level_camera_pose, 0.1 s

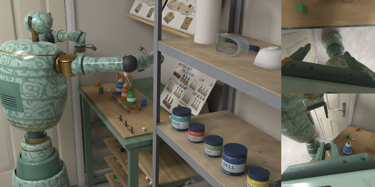R -95 621 2110, -89 38 26, 27 -1 96, 18. L -362 642 2140, 0 100 0, 14 0 -99, 110. Base. Camera 873, 0 35 94, 100 0 0
R476655777411538526527499596018 L410660785500600500514500401110 B500500500

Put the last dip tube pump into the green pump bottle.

R479653772421525556558500581012 L409660785
